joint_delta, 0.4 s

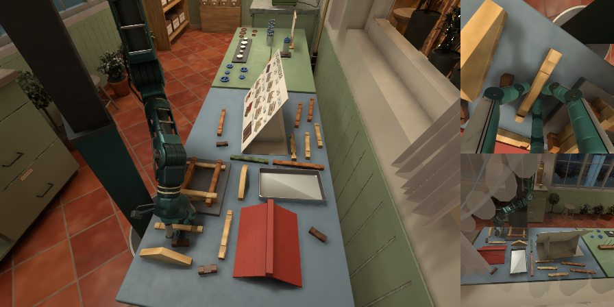R joints 104 -2 74 -30 -40 -132, -34 -301 19, 0 1 -100, 71 71 1, 24, tips 0 -23 153, 14 8 153, -19 11 152. Torso joints 813. Base. Camera -83 -674 666, 39 58 -71, 82 -58 -3

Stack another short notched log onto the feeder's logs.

R470447653518406475482t500508497i497497496m506496498 B500500500
